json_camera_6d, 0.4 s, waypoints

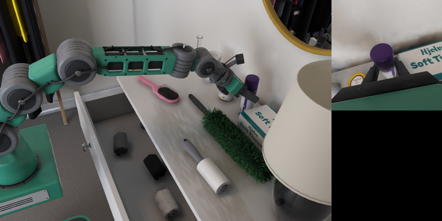R 299 -57 1163, 71 34 61, 34 60 -72, 48. Camera 967, 1 -77 -64
{"arm": {"position": [0.299, -0.057, 1.163], "rotation": [0.616, -0.722, -0.315, 0.335, 0.602, -0.725], "gripper": 0.048}}

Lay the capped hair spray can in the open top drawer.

{"arm": {"position": [0.298, -0.067, 1.155], "rotation": [0.616, -0.722, -0.315, 0.335, 0.602, -0.725], "gripper": 0.037}}
